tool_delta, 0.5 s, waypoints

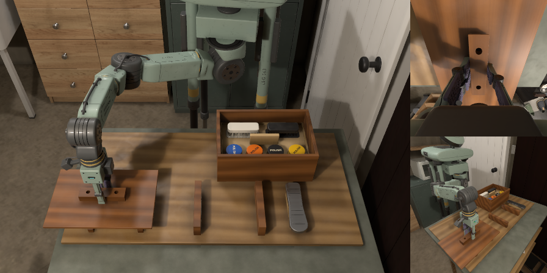R -297 1003 742, 0 100 0, -2 0 -100, 32. Base. Camera 1097, -1 72 69, 100 1 0

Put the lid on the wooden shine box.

R586462430500500500468
